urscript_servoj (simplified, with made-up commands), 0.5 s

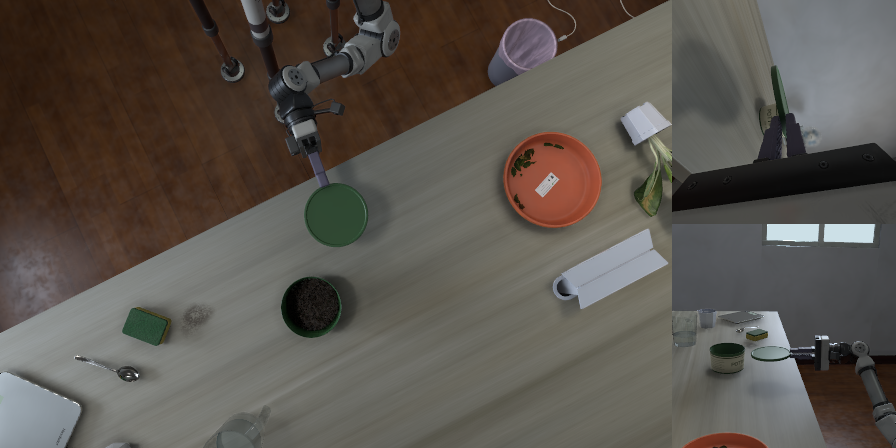R joints -15 25 98 135 44 -75 40, 522 -421 820, 83 -56 -4, 3 -3 100, 8. Torso joints 485. Camera 647 -547 1750, -5 7 -100, 81 58 0
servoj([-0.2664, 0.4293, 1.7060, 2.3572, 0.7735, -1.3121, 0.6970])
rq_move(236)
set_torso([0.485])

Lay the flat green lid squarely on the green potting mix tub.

servoj([0.0204, 0.6415, 1.3466, 2.1027, 0.3898, -1.1166, 0.6838])
rq_move(255)
